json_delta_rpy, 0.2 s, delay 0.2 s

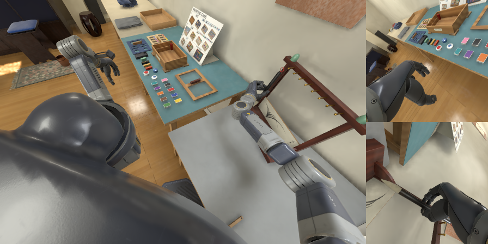R 742 -51 220, 71 -71 -2, 71 71 1, 12, tips 15 33 124, 24 60 125, 7 60 125, -10 42 58, -22 42 52. L 353 662 242, -1 -1 -100, -81 -59 1, 62, tips 15 -8 124, 24 -85 126, 7 -85 126, -10 -40 66, -22 -39 60. Base. Head 34 57. Camera 92 41 675, 45 30 -84, 55 -83 0

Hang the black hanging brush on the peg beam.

{"right": {"position": {"x": 4.0, "y": -4.4, "z": 0.2}, "grip": 0.00}, "left": {"position": {"x": -0.1, "y": -0.3, "z": 0.3}}}
